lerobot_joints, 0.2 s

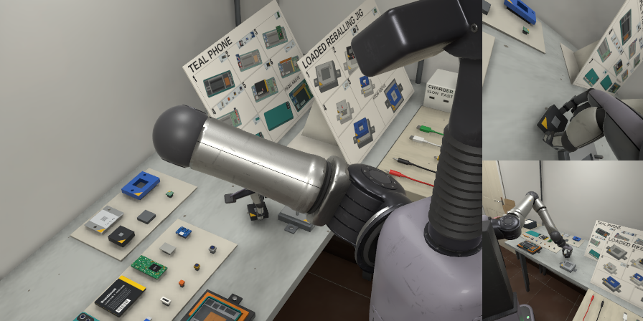R joints 117 27 -65 133 -27 37 81, 96 -513 28, 0 0 -100, -20 -98 0, 22, tips 13 15 105, 13 62 105, 5 37 54, -8 34 49. Torso joints 789. Base. Camera 454 375 900, -27 -74 -61, -92 38 -6
{"j1.pos": 117.4, "j2.pos": 27.3, "j3.pos": -65.1, "j4.pos": 133.5, "j5.pos": -27.5, "j6.pos": 37.5, "j7.pos": 81.0, "grip.pos": 28, "thumb_x.pos": 12.7, "thumb_y.pos": 14.8, "thumb_z.pos": 104.6, "index_x.pos": 12.5, "index_y.pos": 62.4, "index_z.pos": 105.3, "middle_x.pos": 5.4, "middle_y.pos": 36.7, "middle_z.pos": 54.2, "ring_x.pos": -8.1, "ring_y.pos": 34.4, "ring_z.pos": 48.5, "t1.pos": 789.1, "forward.pos": 0.0, "left.pos": 0.0, "turn_left.pos": 0.0}

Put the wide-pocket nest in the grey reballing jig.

{"j1.pos": 121.1, "j2.pos": 27.6, "j3.pos": -73.5, "j4.pos": 136.8, "j5.pos": -36.9, "j6.pos": 45.5, "j7.pos": 76.8, "grip.pos": 9, "thumb_x.pos": 13.8, "thumb_y.pos": 27.3, "thumb_z.pos": 102.7, "index_x.pos": 13.8, "index_y.pos": 50.6, "index_z.pos": 103.2, "middle_x.pos": 5.4, "middle_y.pos": 37.5, "middle_z.pos": 53.0, "ring_x.pos": -8.1, "ring_y.pos": 35.1, "ring_z.pos": 47.7, "t1.pos": 789.1, "forward.pos": 0.1, "left.pos": 0.1, "turn_left.pos": 0.0}
